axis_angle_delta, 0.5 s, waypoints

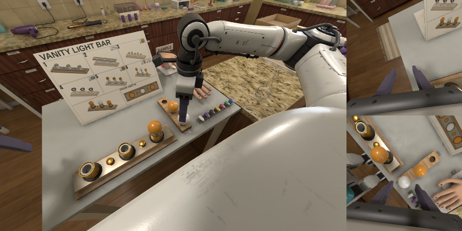R 375 -242 971, -1 0 -100, 72 -70 -1, 77. L 500 278 990, 33 7 -94, -17 -98 -14, 57. Base. Head -32 52. Camera 134 -40 1332, 53 -33 -78, -53 -85 0

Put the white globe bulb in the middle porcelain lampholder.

right position: -0.1 0.0 -5.9; rotation: -0.33 -0.53 -0.78 0.8
base: 0.0 0.0 0.0
